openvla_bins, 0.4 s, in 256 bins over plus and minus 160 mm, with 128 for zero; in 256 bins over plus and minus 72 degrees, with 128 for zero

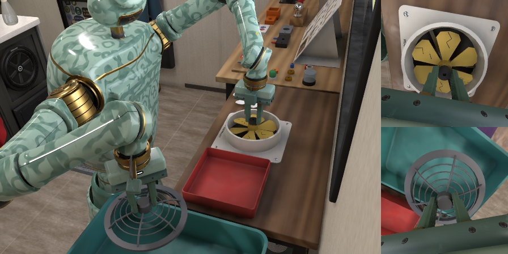R -99 161 749, 7 81 58, -93 27 -26, 31. L 199 -26 1113, 7 81 58, 89 22 -40, 24. Base. Camera 714, -7 -81 -58

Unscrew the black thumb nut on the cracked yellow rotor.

128 128 128 128 128 128 0 128 128 128 128 127 127 91 128 128 128
